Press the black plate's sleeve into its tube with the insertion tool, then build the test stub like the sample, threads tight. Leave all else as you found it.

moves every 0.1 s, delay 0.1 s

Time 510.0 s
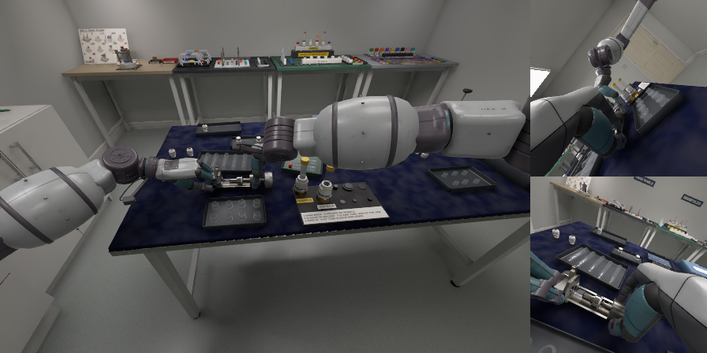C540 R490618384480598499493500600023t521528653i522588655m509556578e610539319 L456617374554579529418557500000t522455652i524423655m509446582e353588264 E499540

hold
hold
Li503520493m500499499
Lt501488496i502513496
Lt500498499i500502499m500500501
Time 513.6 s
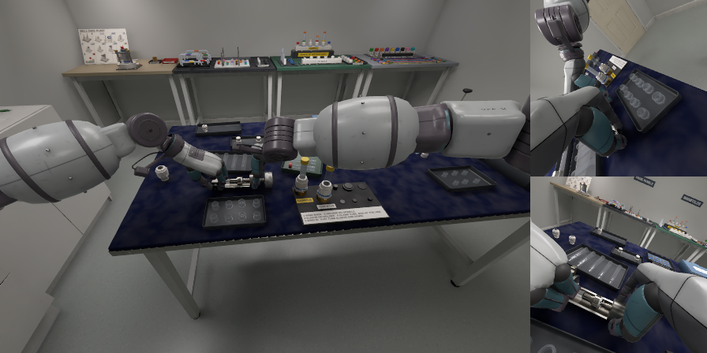C540 R490618384480598499493500600024t521528653i522588655m509556578e610539319 L457616374503597526400504499002t522457653i523424655m509445590e355566280 E499540

L496501500501501486500t502479492m500500496
L495502499501500477500m500500496
L494502499501500473500m500500496
L494502500501500473500m500500496
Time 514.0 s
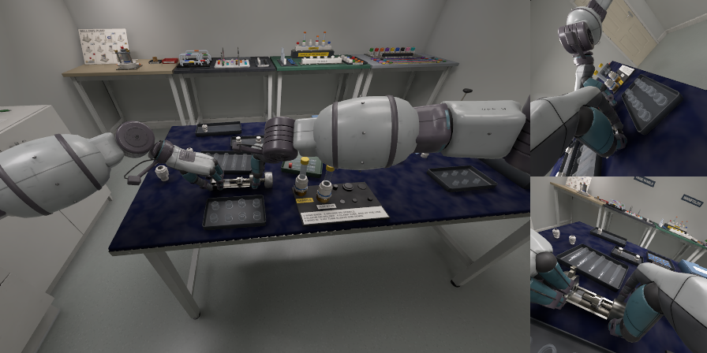C540 R490618384480598499493500600024t521528653i522587655m509556578e610539319 L457617374526593527404527499001t523456653i525424655m509445585e352572274 E499540

L495503500501500473500e500535477
L496502500501500477500m500500496e503531482
L498502500501500487500e503520490
L501502500501501495500
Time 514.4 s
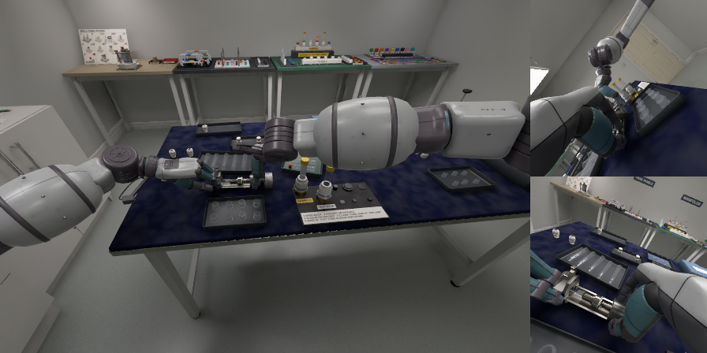C540 R490618384480598499493499600024t521528653i522587655m509556578e610539319 L455617374554579529418557499001t521456652i526424656m509445581e352585265 E499540

Lt504479493m500499498
hold
Lt503487496i501516495m500499500
Lt500498499i500503499m500501501
Lt500501500i500499500
hold
